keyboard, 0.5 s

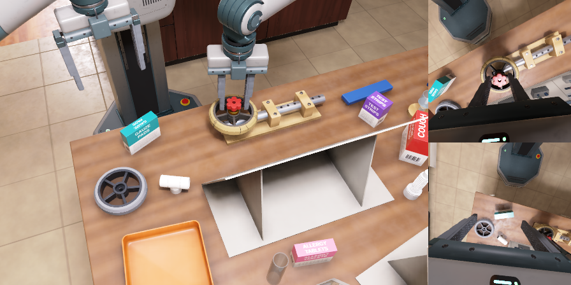R -225 569 613, 0 100 0, 89 0 46, 128. L 48 692 635, -1 100 0, 100 1 4, 48. Camera 806, 0 80 60, 100 0 0

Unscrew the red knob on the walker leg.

L> w1 x48
